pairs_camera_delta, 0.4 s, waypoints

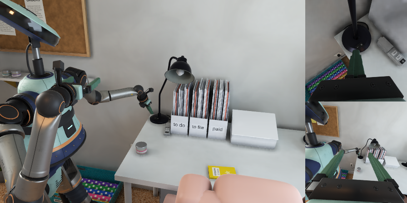R -226 -70 882, 13 -33 93, 99 6 -12, 80. L -8 75 1853, 36 64 67, 71 28 -65, 0. Camera 892, 0 -92 -40

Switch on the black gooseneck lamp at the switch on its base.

R: position x=+0 y=+0 z=+0 | L: position x=+10 y=+15 z=+21 rotation rx=+0.1 ry=-2.5 rz=+0.0
